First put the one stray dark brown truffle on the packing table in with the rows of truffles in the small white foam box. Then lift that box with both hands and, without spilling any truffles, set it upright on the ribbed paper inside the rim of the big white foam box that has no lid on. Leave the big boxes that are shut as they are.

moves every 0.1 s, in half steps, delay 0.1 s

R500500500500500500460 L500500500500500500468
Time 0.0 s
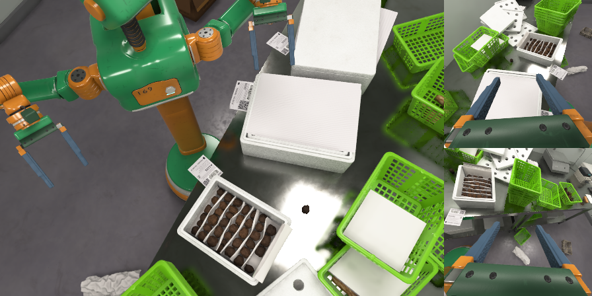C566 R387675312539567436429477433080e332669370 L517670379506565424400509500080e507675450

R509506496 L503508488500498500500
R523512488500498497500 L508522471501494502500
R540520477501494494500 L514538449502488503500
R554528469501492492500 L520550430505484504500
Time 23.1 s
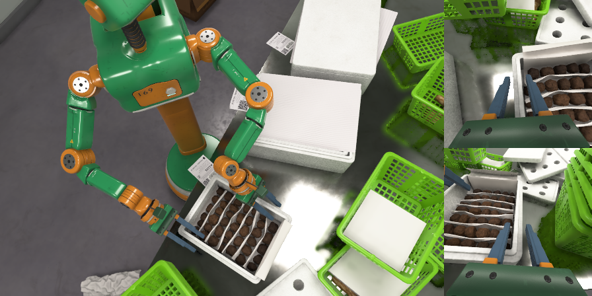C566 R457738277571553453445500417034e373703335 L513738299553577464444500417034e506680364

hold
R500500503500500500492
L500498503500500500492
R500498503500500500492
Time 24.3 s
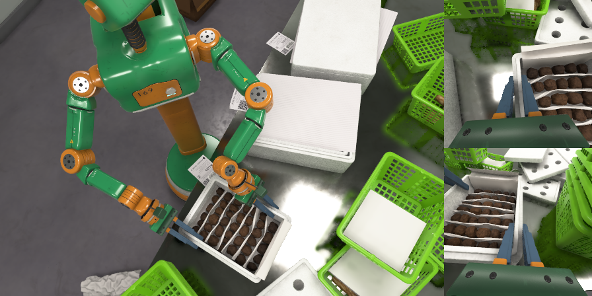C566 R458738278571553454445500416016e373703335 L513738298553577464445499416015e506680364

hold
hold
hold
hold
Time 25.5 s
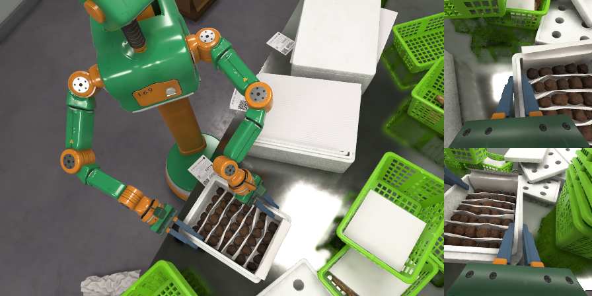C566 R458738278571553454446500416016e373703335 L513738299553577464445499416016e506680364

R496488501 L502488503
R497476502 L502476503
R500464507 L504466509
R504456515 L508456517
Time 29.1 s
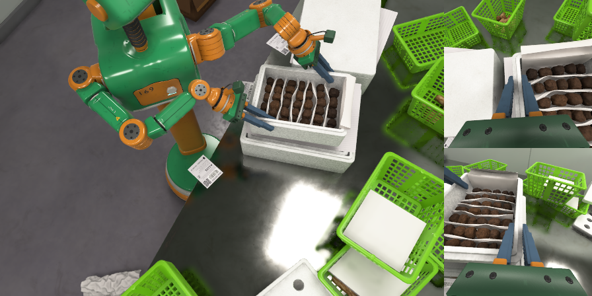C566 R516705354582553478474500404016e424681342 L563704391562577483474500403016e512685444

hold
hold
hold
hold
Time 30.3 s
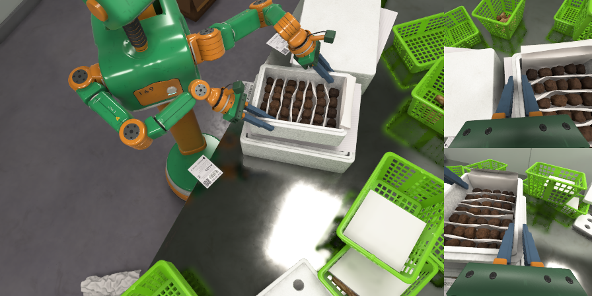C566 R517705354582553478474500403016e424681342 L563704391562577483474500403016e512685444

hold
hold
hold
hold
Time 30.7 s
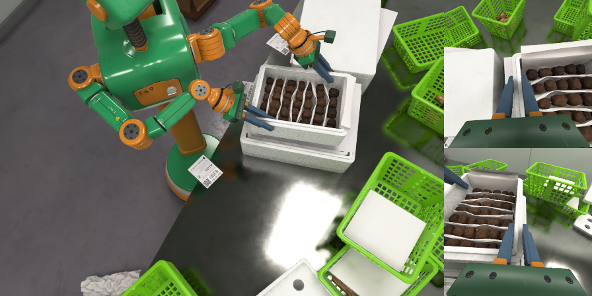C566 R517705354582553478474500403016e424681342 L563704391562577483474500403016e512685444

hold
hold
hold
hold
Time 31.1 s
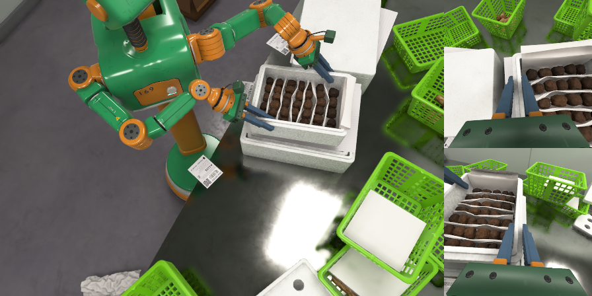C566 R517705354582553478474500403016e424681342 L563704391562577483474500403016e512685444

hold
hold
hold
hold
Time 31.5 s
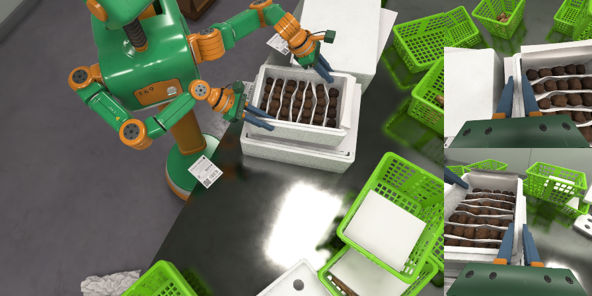C566 R517705354582553478474500403016e424681342 L563704391562577483474500403016e512685444

hold
hold
hold
hold
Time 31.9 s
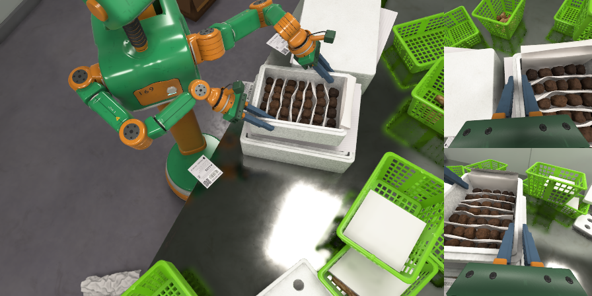C566 R517705354582553478474500403016e424681342 L563704391562577483474500403016e512685444

hold
hold
hold
hold
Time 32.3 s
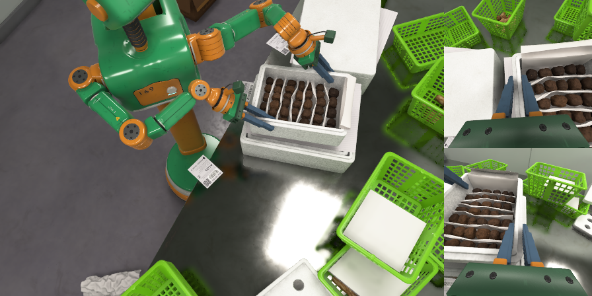C566 R516705354582553478474500403016e424681342 L563704391562577483474500403016e512685444

hold
hold
hold
hold
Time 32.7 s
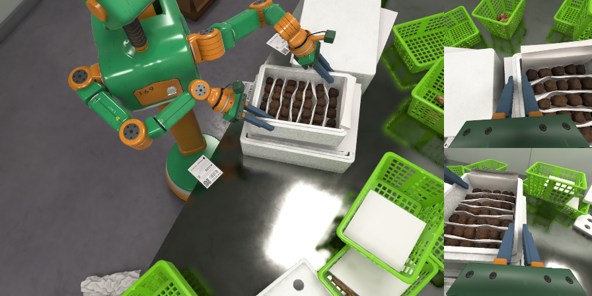C566 R517705354582553478474500403016e424681342 L563704391562577483474500403016e512685444

hold
hold
hold
hold
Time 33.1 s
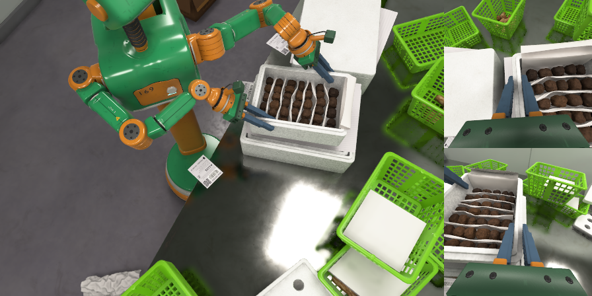C566 R517705354582553478474500403016e424681342 L563704391562577483474500403016e512685444

hold
hold
hold
hold
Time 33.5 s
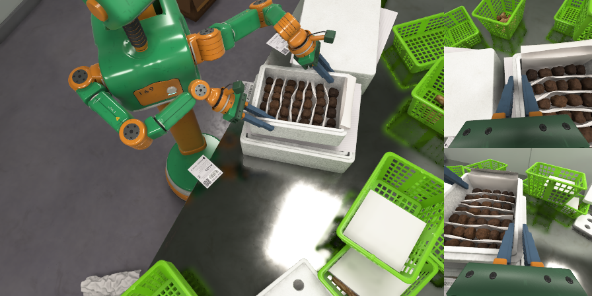C566 R517705354582553478474500403016e424681342 L563704391562577483474500403015e512685444

hold
hold
hold
hold
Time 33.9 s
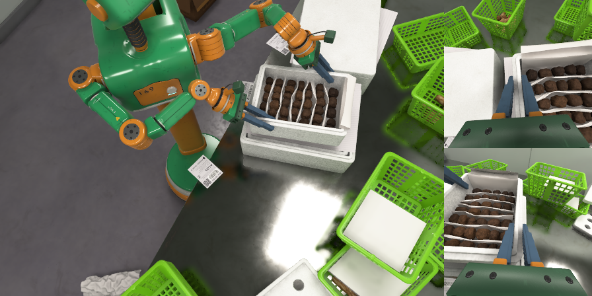C566 R516705354582553478474500403016e424681342 L563704391562577483474500403016e512685444

hold
hold
hold
hold
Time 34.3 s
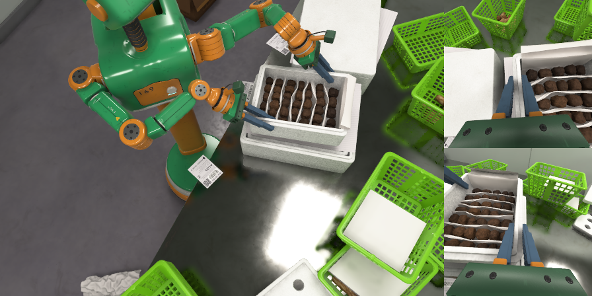C566 R516705354582553478474500403016e424681342 L563704391562577483474500403016e512685444

hold
hold
hold
hold
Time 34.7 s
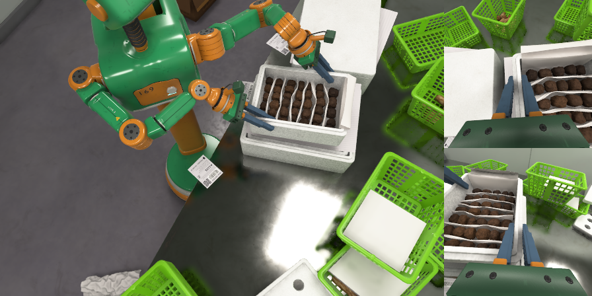C566 R517705354582553478474500403016e424681342 L563704391562577483474500403016e512685444

hold
hold
hold
hold
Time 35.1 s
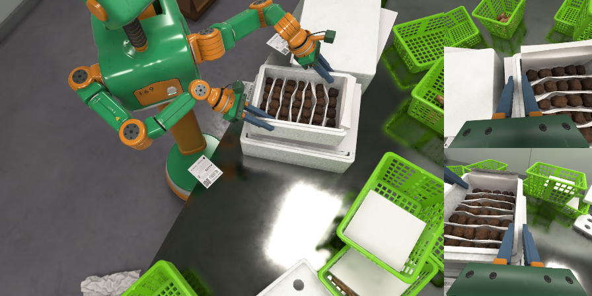C566 R516705354582553478474500403016e424681342 L563704391562577483474500403016e512685444

hold
hold
hold
hold
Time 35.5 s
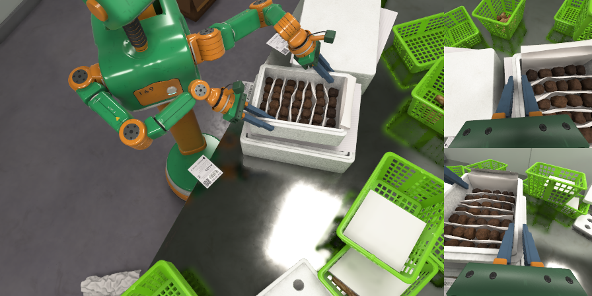C566 R516705354582553478474500403016e424681342 L563704391562577483474500403016e512685444

hold
hold
hold
hold
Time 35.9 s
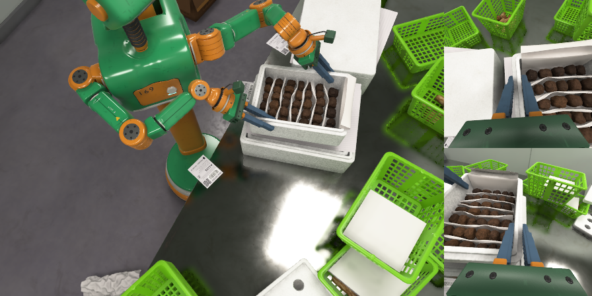C566 R516705354582553478474500403016e424681342 L563704391562577483474500403016e512685444

hold
hold
hold
hold
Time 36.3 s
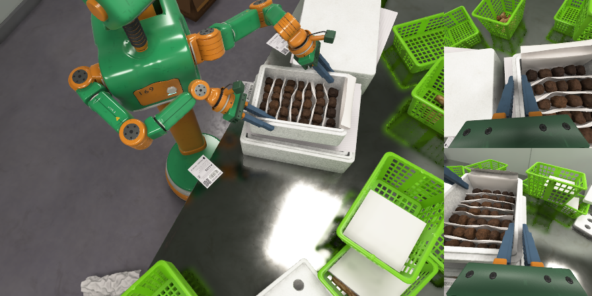C566 R516705354582553478474500403016e424681342 L563704391562577483474500403015e512685444

hold
hold
hold
hold
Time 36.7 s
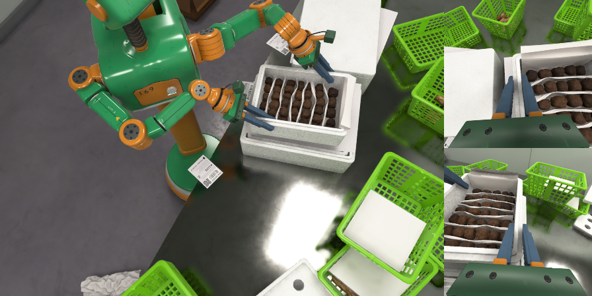C566 R516705354582553478474500403016e424681342 L563704391562577483474500403015e512685444

hold
hold
hold
hold
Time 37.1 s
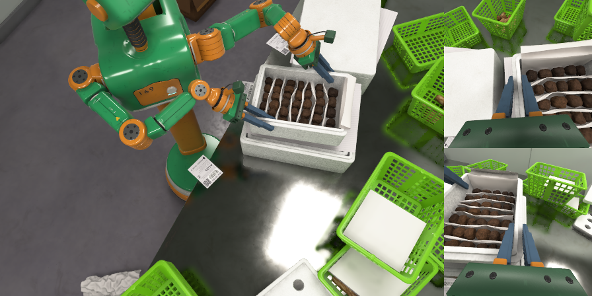C566 R516705354582553478474500403016e424681342 L563704391562577483474500403015e512685444

hold
hold
hold
hold
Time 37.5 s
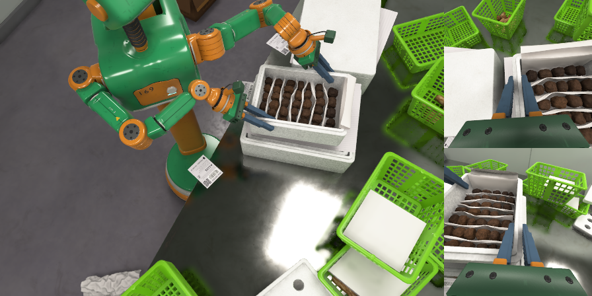C566 R516705354582553478474500403016e424681342 L563704391562577483474500403015e512685444

hold
hold
hold
hold
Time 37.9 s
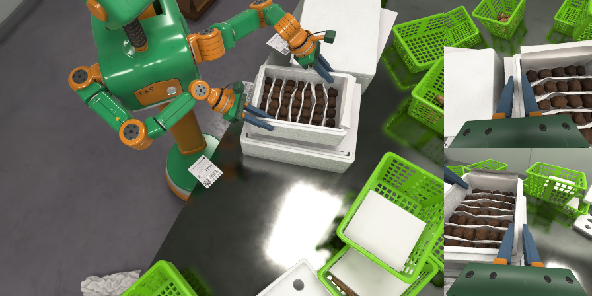C566 R516705354582553478474500403016e424681342 L563704391562577483474500403016e512685444

hold
hold
R499508498 L500508500500506500500
R503520500500506500500 L504520499
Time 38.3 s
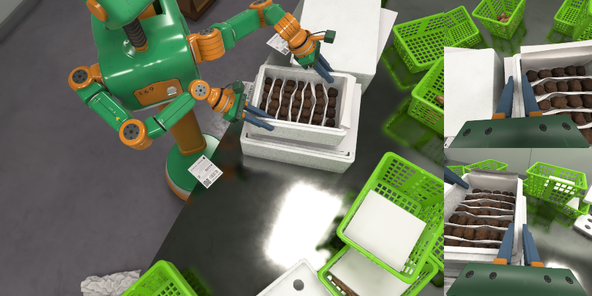C566 R516705354582553478474500403016e424681342 L563704391562577483474500403016e512685444

R501522502 L504522499500506500500
R497520500 L498518501
R496510498 L496510501
R495502496
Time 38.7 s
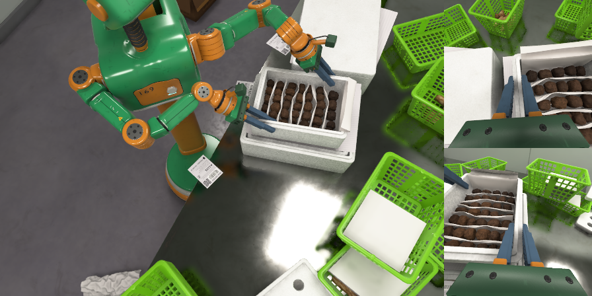C566 R518710355581553477473500404016e424684343 L565709391562577483473500404015e510686445

hold
hold
hold
R498500497499502498520 L496502501499504498521
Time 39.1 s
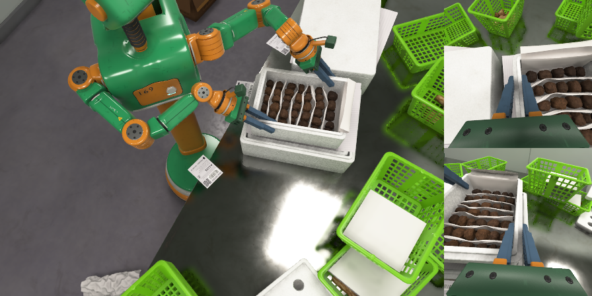C566 R517710355581553477473500404016e424684343 L564709391562577483473500404015e511685445

hold
R497500500
R496500501500502500500
R496490501 L497488500
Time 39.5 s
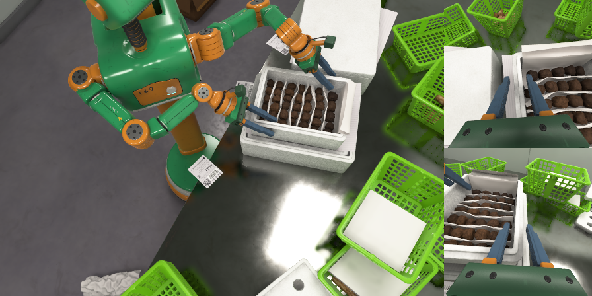C566 R517710355582553476472500404036e424684343 L564710391562576482472500404036e510686446

R496474501 L496470501
R490454503e505458496 L491450502
R484438505e500442493 L488432504e519472486
R478430507e494436492 L484424505e519462486
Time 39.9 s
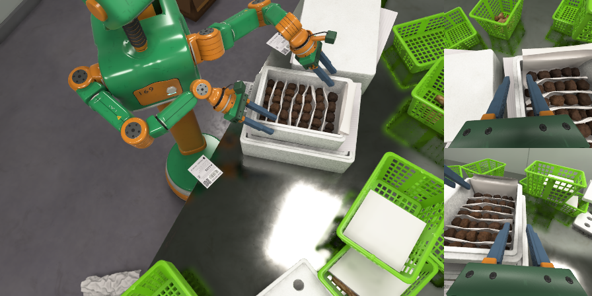C566 R517705355581553476472500404036e424680342 L564704391562577481471500404036e512684444

R470436510e491446494 L479426506e516460485
R472448509 L479438506e515468486
R479462506 L482454503e510472493
R486478505 L488474501e503482500
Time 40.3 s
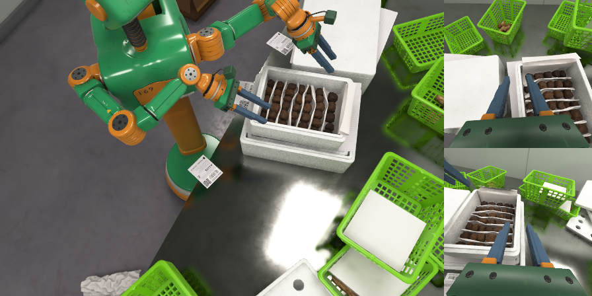C566 R511691356581553476472500404036e422668340 L560689393561577481471500404036e515677441

L494490502
hold
hold
hold
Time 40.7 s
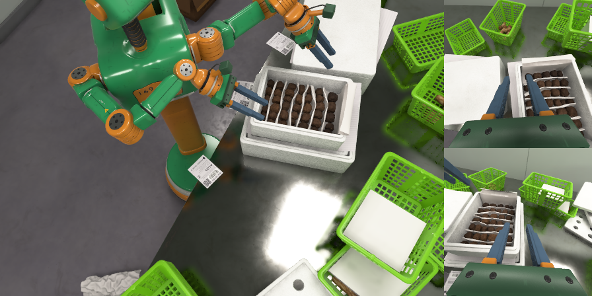C566 R510688357581553476472500404036e422667340 L559686393562577481471500404036e516674441

hold
R496498501
R494498499 L496498501
L494496499
R496500501
hold
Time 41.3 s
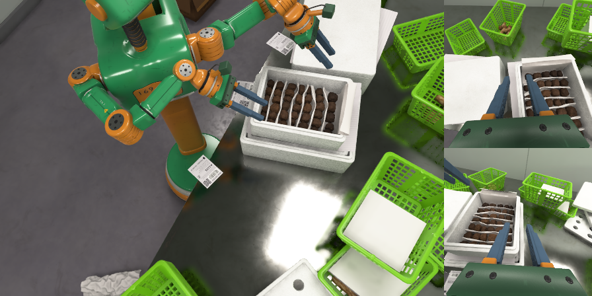C566 R510688356581553476472500404036e421667340 L558685393562577482471500404036e516674441

L497500502
hold
hold
hold
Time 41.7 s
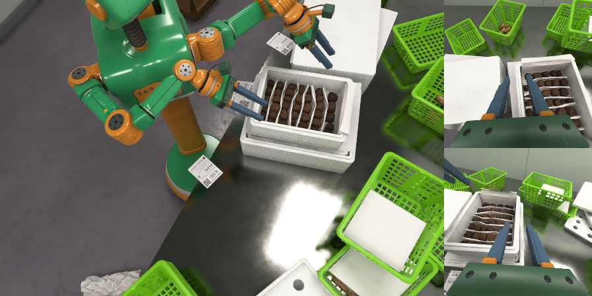C566 R510688356581553476472500404036e421667340 L558685393562577481471500404036e516674441

hold
hold
hold
hold
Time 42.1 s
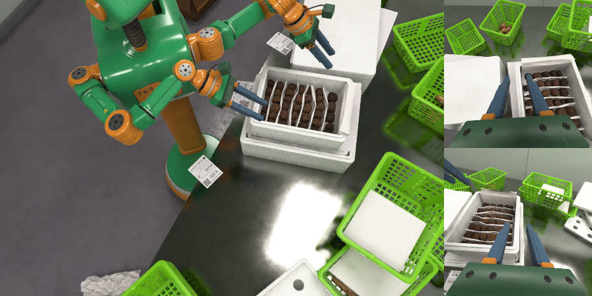C566 R510688356581553476472500404036e421667340 L558685393562577481471500404036e516674441

hold
hold
hold
hold
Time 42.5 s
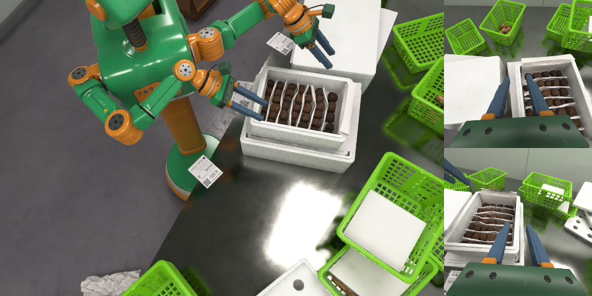C566 R510688356581553476472500404036e421667340 L558685393562577481471500404036e516674441

done
